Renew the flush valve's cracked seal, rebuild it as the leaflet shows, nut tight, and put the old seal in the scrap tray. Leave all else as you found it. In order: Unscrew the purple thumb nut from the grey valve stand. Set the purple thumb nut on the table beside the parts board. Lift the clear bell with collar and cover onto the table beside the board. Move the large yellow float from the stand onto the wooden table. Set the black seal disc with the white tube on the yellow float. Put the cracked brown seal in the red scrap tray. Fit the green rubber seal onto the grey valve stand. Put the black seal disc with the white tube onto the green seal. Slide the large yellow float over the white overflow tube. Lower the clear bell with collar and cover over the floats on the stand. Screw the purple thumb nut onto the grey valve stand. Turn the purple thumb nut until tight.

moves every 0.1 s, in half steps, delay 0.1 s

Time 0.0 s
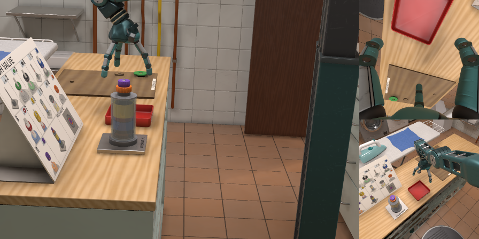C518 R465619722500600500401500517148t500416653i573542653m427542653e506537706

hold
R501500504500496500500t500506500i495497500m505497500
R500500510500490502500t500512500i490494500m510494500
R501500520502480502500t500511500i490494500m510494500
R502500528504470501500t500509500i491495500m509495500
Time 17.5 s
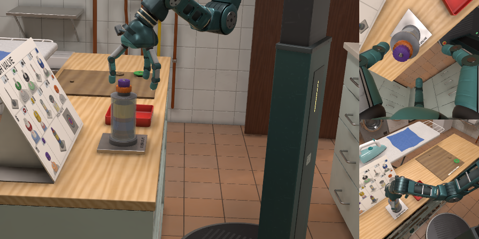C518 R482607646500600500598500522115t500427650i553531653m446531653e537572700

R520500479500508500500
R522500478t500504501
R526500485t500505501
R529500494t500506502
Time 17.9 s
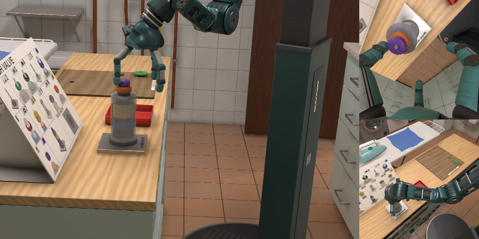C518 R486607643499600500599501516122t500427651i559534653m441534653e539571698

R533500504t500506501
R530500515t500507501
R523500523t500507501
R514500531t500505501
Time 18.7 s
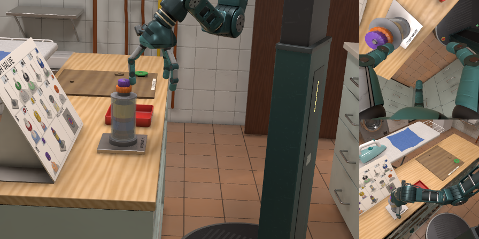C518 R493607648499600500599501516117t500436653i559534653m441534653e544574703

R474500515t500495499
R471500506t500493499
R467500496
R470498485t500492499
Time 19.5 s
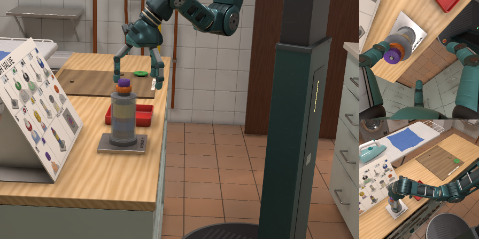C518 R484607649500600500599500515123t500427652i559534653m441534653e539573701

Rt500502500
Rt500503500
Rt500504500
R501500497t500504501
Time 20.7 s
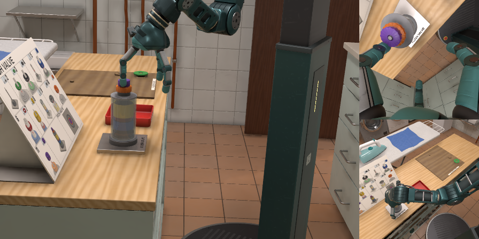C518 R490607642500600500599500516120t500431652i559534653m441534653e540572698

R516500530
R507500531t500499500
R496500528t500496500
R489500525t500496499
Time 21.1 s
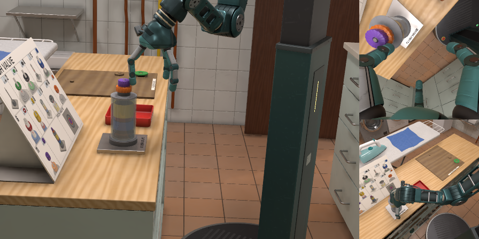C518 R494607647500600500599500516117t500436653i559534653m441534653e543574702

R483500522t500496499
R475500517t500495499
R469500507t500494499
R466500497t500493499
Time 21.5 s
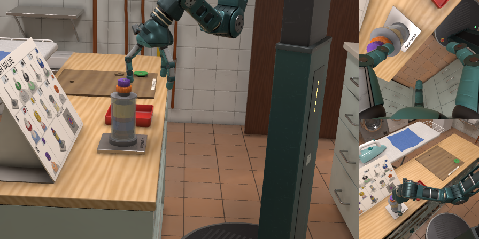C518 R491607652500600500599500516117t500436653i559534653m441534653e543575705

R470500485t500494499
R477500477t500494499
R486498469t500496500
R495500468
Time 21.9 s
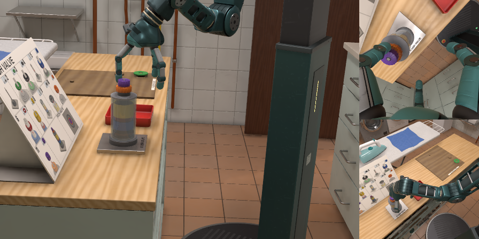C518 R485607650500600500599500515121t500429652i559534653m441534653e539573702

R505500469
R512500474t500503501
R520498479
R524500486t500505501
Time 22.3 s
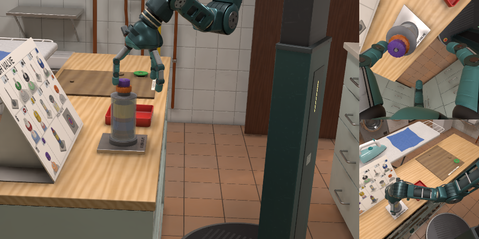C518 R485607644500600500599500516123t500426652i559534653m441534653e538571698

R527500495t500506500
R531500505t500507500
R527500514t500507500
R523500523
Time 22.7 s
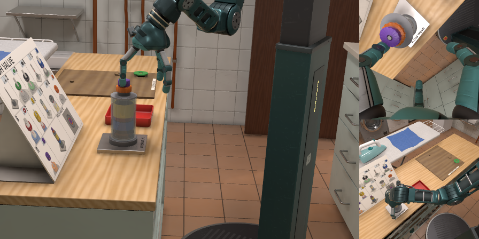C518 R490607642500600500599500516122t500429652i559534653m441534653e541572698

R516500530t500504501
R506500534
R495500531t500498500
R488500530
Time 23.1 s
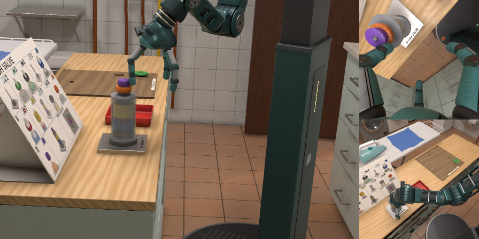C518 R494607647500600500599500517118t500435653i559534653m441534653e543574702

R481500523t500496500
R474500515t500495500
R469500507t500493499
R468500498t500492499
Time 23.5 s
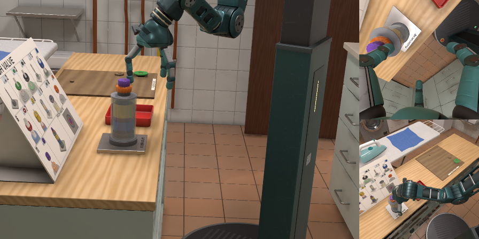C518 R491607652500600500599500516116t500437653i559534653m441534653e543575704

R470500485t500492499
R474498476t500493499
R483498468
R494498466
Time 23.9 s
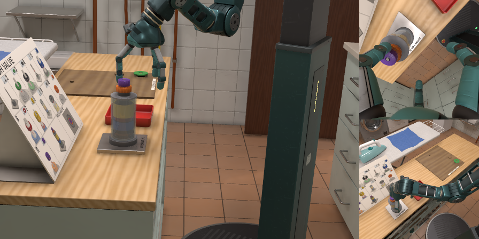C518 R485607651500600501599500515121t500429652i559534653m441534653e539573702

R505500469
R512500474t500502500
R520500479t500504501
R524498486t500505501
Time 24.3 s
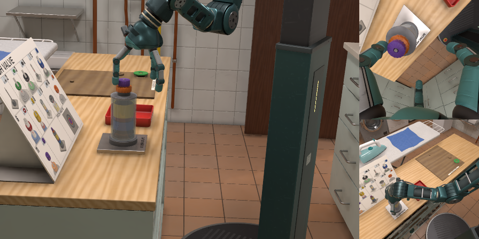C518 R485607644500600500599500516123t500426652i559534653m441534653e538571698

R529500494t500506501
R530500503t500507501
R529500513t500508501
R525500522t500508501
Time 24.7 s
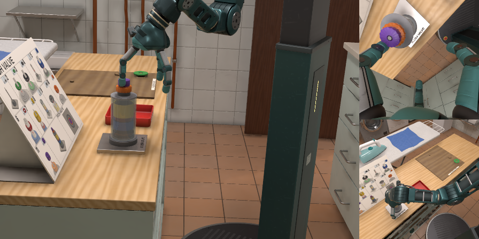C518 R490607642500600500599500516123t500427652i559534653m441534653e541572698

R517502532
R505500536
R495500531t500499500
R488500526t500497500
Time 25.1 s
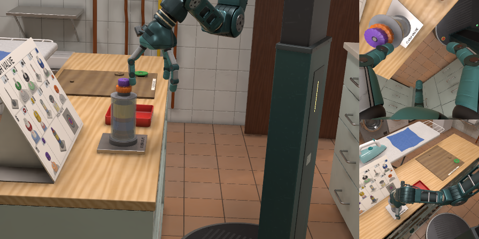C518 R494607647500600500599500516117t500435653i559534653m441534653e543574702

R480502521
R474500515t500495499
R471498506t500494499
R468498498t500492499
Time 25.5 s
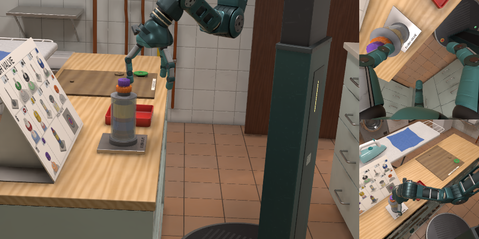C518 R491607652500600500599500516116t500437653i559534653m441534653e543575704

R470498485t500491499
R474500476
R483500468t500494499
R494500466
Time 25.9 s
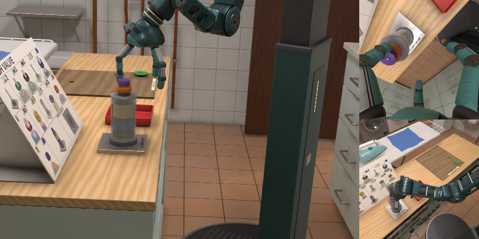C518 R485607651500600501599500515121t500430652i559534653m441534653e539573702

R505498469
R511498472t500502500
R519498477t500503500
R524500486t500505501
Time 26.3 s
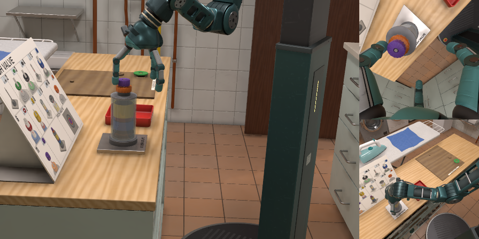C518 R485607644500600500599500516123t500426651i559534653m441534653e538571698

R527500495t500505501
R530500503t500506501
R529500513t500507501
R525500522t500507501
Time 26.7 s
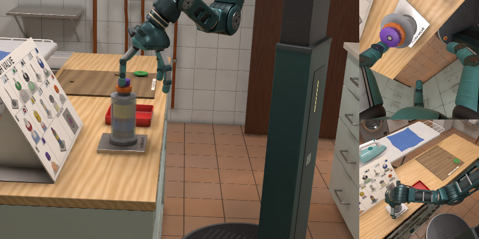C518 R490607642500600500599500516123t500427652i559534653m441534653e541572698

R517500532t500506501
R505500536
R493500532t500499500
R487502529t500498500
